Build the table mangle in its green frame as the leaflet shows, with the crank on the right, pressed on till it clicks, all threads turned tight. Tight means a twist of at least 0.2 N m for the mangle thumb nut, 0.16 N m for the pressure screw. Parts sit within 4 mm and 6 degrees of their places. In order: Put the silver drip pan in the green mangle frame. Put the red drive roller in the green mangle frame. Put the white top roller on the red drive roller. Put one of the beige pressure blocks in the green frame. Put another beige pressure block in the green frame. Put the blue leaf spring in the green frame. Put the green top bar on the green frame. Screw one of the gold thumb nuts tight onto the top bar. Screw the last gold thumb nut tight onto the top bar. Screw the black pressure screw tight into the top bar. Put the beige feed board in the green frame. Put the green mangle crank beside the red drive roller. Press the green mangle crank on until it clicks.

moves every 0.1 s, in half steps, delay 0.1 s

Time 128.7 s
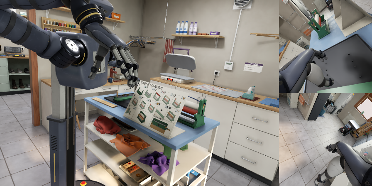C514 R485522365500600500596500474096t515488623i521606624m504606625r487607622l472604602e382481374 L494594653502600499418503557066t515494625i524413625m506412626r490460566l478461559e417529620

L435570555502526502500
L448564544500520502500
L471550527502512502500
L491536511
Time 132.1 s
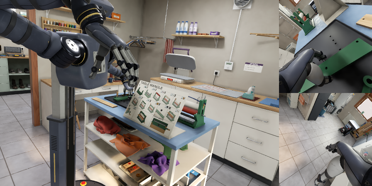C514 R485522365500600500596500474096t515488623i521606624m504606625r487607622l472604602e382481374 L481617664501600499429502571047t515485625i524423625m506423625r490459557l479459552e430541622

L540428465511498507500e462446501
L565446443521498511500t503458486i498523495r499499499
L585458427525496513500
L596462419527494513500t503459487i498522495m499521493r500499499
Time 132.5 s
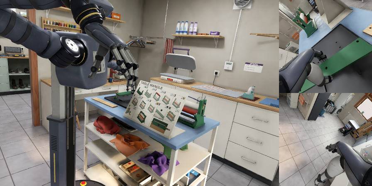C514 R485522365500600500596500473096t515488623i521606624m504606625r487607622l472604602e382481374 L489603658496600508429491570047t515485625i524423625m506423625r490458556l478458551e422530622

L597458415523490511500t504460487
L591450412517484506500t504461488i497521495r500499500
L581444411510476499500m499520493e527472511
L573438412503468492500
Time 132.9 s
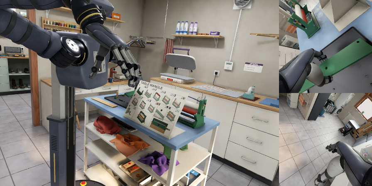C514 R485522365500600500596500473096t515488623i521606624m504606625r487607622l472604602e382481374 L510594640486596525425473561048t515485625i524423626m506423625r490457556l478458550e428519626

L567430413497462488500
L565428413494460485500t503460487i499522495m500521493
L567430413494458483500e529496507
L570436416496456485500e549504510
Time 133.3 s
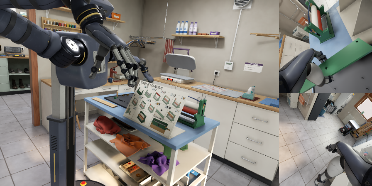C514 R485522365500600500596500473096t515488623i521606624m504606625r487607622l472604602e382481374 L525580621487597521410480539048t515485625i523423626m506423625r490457556l478458551e433515628

L578440417495456489500e575502513
L584442417495456491500e602498510
L586446418497458492500
L590450420499458494500
